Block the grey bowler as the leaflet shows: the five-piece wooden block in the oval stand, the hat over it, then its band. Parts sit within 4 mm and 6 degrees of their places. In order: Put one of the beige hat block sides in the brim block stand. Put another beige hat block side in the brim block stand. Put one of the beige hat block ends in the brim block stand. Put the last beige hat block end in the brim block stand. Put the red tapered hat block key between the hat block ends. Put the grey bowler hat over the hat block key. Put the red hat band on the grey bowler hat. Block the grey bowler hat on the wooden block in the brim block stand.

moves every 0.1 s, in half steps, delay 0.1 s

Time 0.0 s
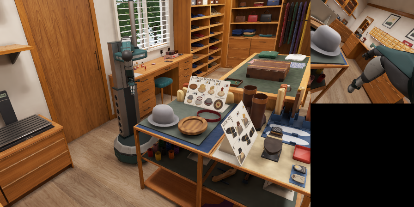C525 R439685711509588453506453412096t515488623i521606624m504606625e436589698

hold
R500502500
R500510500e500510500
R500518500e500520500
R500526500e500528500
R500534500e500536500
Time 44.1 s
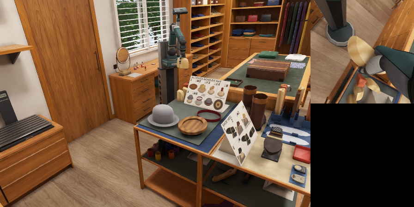C525 R568648845456580459559560553057t513547622i522616620m504621623e558554927

B505501481
B506500470
R497498500 B508500460
B510500452
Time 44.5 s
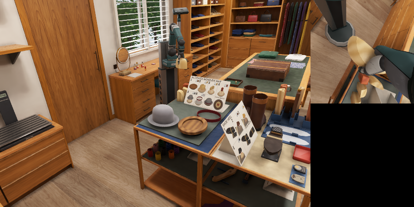C525 R562648842453580462562560550057t513547622i522616620m504621623e557554925

B512500444
R499500499 B513500436
B514500430
B515499424
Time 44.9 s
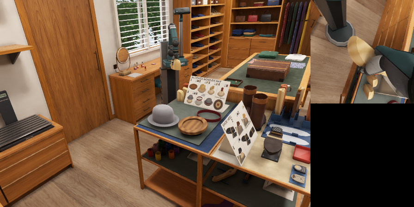C525 R542649836447580470570560539057t513547622i522616620m504621623e552554919

B516499419
B517499417
B518499416
B518499414
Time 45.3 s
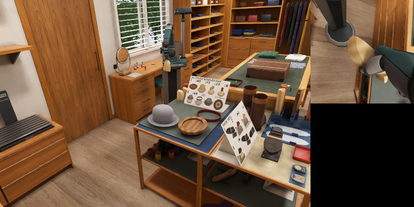C525 R515649834442580483577560522057t513547622i522616620m504621623e543554913

B517499415
R499498501 B517499417
B516499421
B515499426
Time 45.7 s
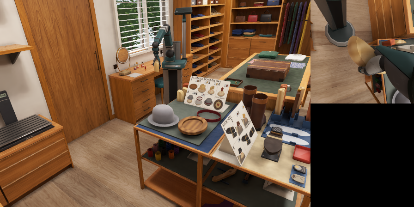C525 R486649838440580497580560503057t513547622i522616620m504621623e533554908

B514499433
B513499440
R503498500 B511500447
B509500457
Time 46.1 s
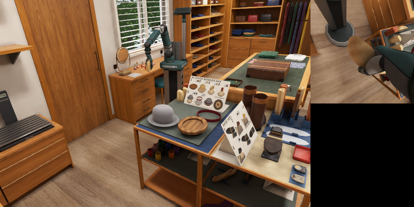C525 R465649846440580509579560488057t513547622i522616620m504621623e524554906

B507500466
B505500477
R501496499 B503500488
R504496498
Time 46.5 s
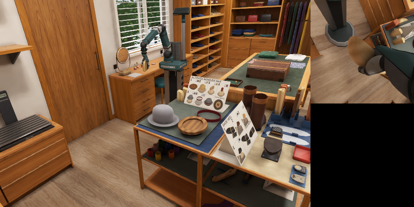C525 R456649852441580514577560481057t513547622i522616620m504621623e519554906

R503498500
hold
hold
B501500500
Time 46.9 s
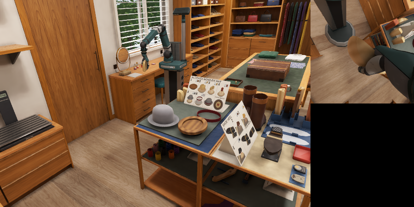C525 R456649852441580514577560480057t513547622i522616620m504621623e519554906

B503500499
B508500499
B512500499
B517500498
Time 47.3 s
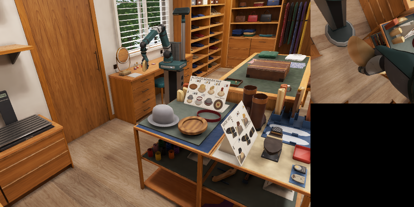C525 R455648850441580514577560480057t513547622i522616620m504621623e518554904

B521500497
B525500497
B529500496
B534500496
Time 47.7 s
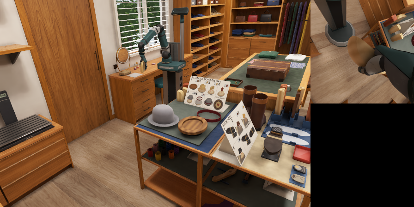C525 R450649842441580514577560480057t513547622i522616620m504621623e513554897

B538500496
B541500497
B545500497
B549500497
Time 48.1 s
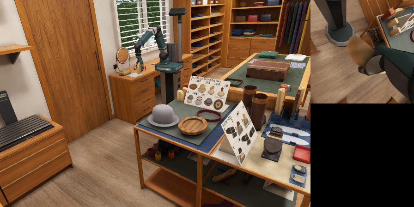C525 R440649829441580515577560480057t513547622i522616620m504621623e504554884

B552499496
B555499496
B558499498
B561500499
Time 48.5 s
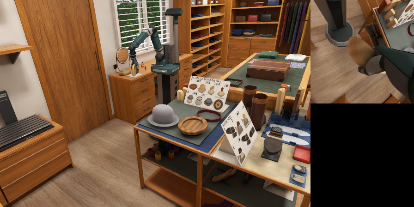C525 R426648811442580515577560479057t513547622i522616620m504621623e492554866

B563500498
B566500497
B568499496
B570499496
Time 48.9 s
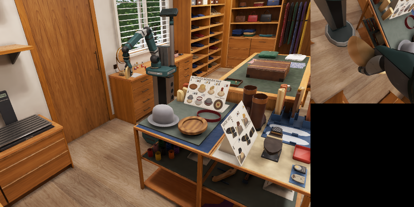C525 R412649791442580516577560478057t513547622i522616620m504621623e477554844

B572500498
B573500499
B574500497
B575499496
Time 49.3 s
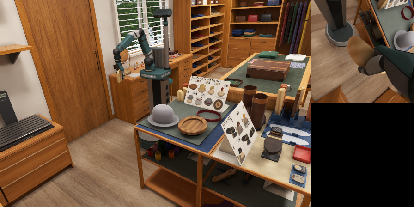C525 R392649764442580517577560478057t513547622i522616620m504621623e459554819

B577499496
B577500497
B577500498
B577500497
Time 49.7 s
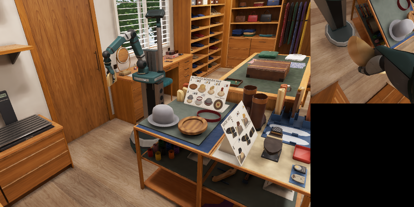C525 R372649738442580517576560477057t513547622i522616620m504621623e440554793

B577500496
B576500496
B575499496
B574499496
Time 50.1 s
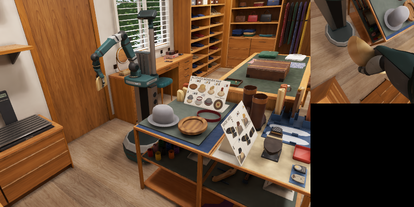C525 R352649712442580518576560476057t513547622i522616620m504621623e420554766

B573500498
B571500498
B570500497
B568500496
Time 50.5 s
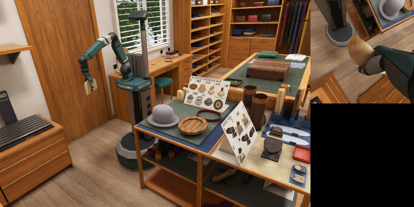C525 R332649688443580518576560475057t513547622i522616620m504621623e401554741

B566500497
B563500497
B560500497
B557500497
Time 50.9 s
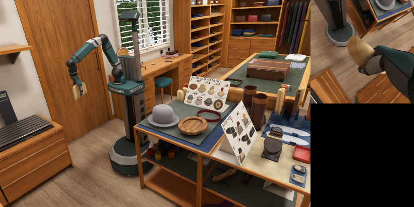C525 R315649667443580519576560475057t513547622i522616620m504621623e384554719

B554500497
B551500497
B547500497
B544500498
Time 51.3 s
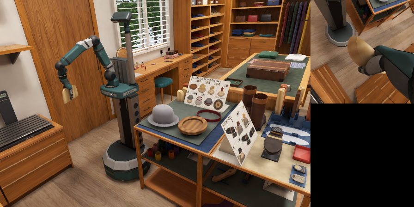C525 R300649649443580519575560474057t513547622i522616620m504621623e369554700

B540500498
B536500498
B532500498
B529500499
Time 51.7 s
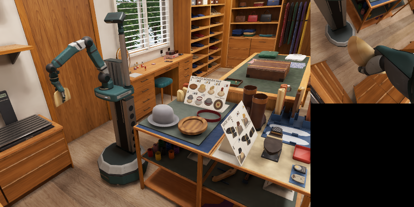C525 R290649637443580520575560474057t513547622i522616620m504621623e358554687

B524500499
B520500499
B516500499
B511500500
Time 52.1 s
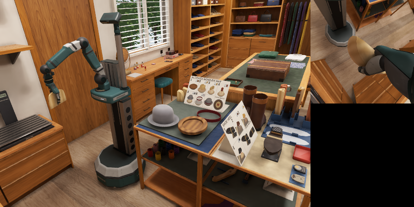C525 R283649629443580520575560473057t513547622i522616620m504621623e351554678

B506500500
hold
hold
hold
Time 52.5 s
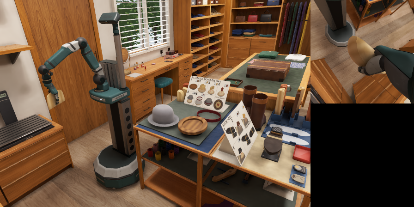C525 R282649628443580520575560473057t513547622i522616620m504621623e349554676

hold
hold
B503500504
B508500511
B513500519
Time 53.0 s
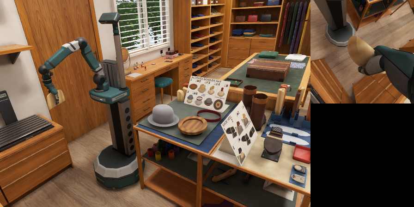C525 R282648627443580520575560473057t513547622i522616620m504621623e349554675

B518500526
R501498499 B523501534
B528501541
B533501546
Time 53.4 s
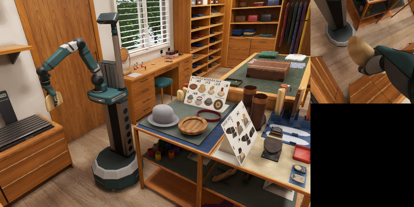C525 R284648614442580515577560479057t513547622i522616620m504621623e347554667

B537502552
B541502560
R504498498 B544503564
B548503568
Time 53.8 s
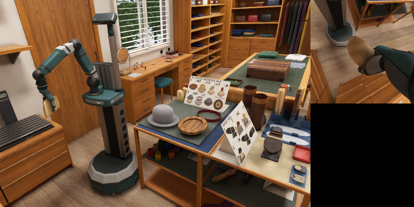C525 R290648588440580506579560491057t513547622i522616620m504621623e345554650

B551503572
B554504576
B555504581
B556504581
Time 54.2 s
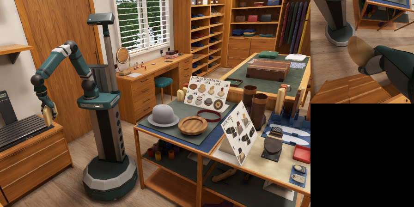C525 R306649554440580493579560509057t513547622i522616620m504621623e346554626

B558505583
B559505584
B559505584
B558505583
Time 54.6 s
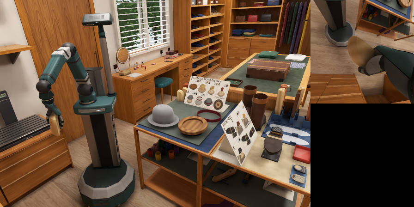C525 R332649519444580478575560528057t513547622i522616620m504621623e353554600

R501498501 B557505582
B557505580
B555504577
B553504574
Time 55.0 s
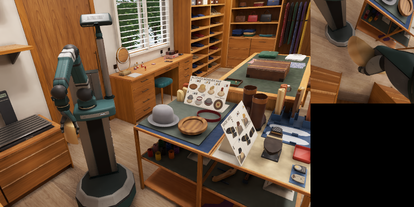C525 R367649493451580465565560546057t513547622i522616620m504621623e367554576

B549504571
B547504568
B543503561
B539503555
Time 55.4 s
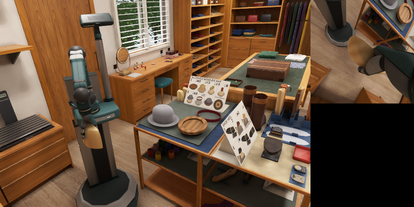C525 R402649477460580455554560559057t513547622i522616620m504621623e383554558

B535503550
B531502543
R499498501 B527502535
R497498500 B522502528
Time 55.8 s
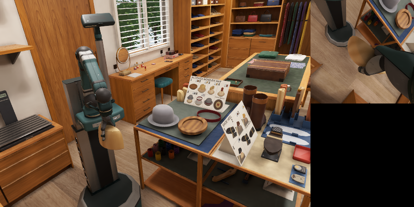C525 R429649471467580449544560567057t513547622i522616620m504621623e397554548

B517501521
B511501514
R496496502 B506501509
hold
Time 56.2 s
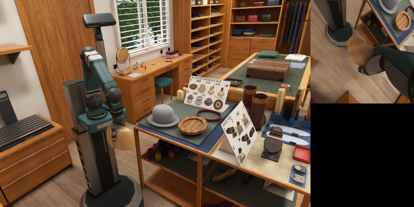C525 R441649469471580447539560570057t513547622i522616620m504621623e405554543

R497498500
hold
hold
R501498501
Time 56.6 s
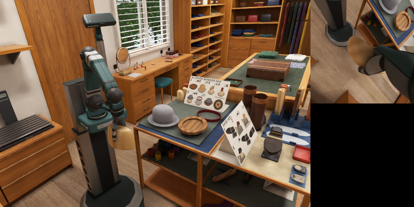C525 R441649469471580447539560570057t513547622i522616620m504621623e405554543

hold
hold
hold
B501500501
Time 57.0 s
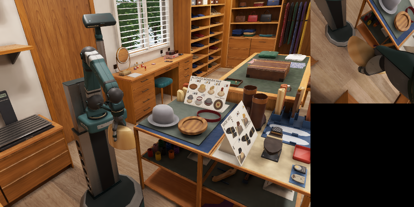C525 R442649469471580447538560570057t513547622i522616620m504621623e405554543

B507500508
B520500523
B536501538
R507502498 B548501547
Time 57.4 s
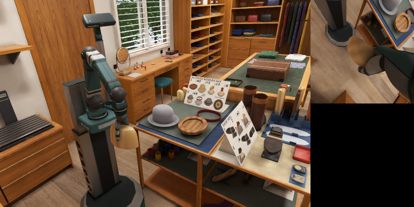C525 R446648469473580446537560571057t513547622i522616620m504621623e409554542

B554502554
R501498501 B554502558
B550502554
B541501544
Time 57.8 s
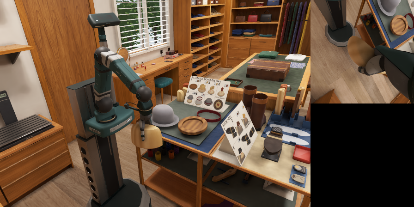C525 R482649467483580442523560576057t513547622i522616620m504621623e431554532

B527500529
B511499512
R493494502
R494496500
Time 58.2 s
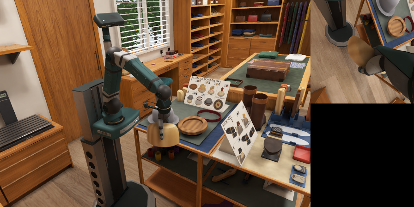C525 R501649468488580441516560578057t513547622i522616620m504621623e444554528

hold
hold
hold
hold
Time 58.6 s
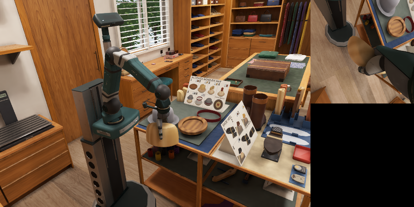C525 R500649468488580441516560578057t513547622i522616620m504621623e443554528

hold
hold
hold
R507502515500496500500 B500500500
